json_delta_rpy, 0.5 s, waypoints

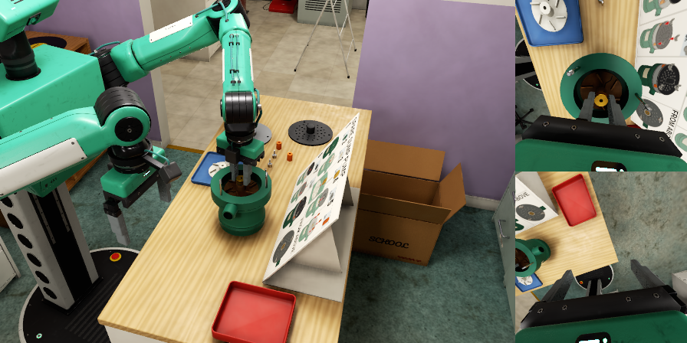R 585 -218 319, 0 0 -100, 0 -100 0, 110. L 594 125 157, 0 0 -100, 100 -6 0, 25. Base. Camera 1014 -631 873, -34 70 -63, 90 45 1

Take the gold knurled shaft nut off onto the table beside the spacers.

{"right": {"position": {"x": -0.2, "y": -0.3, "z": 0.0}}, "left": {"position": {"x": 0.4, "y": 0.5, "z": -0.1}, "rotation": {"roll": 0.0, "pitch": 0.1, "yaw": 5.5}, "grip": 0.32}}
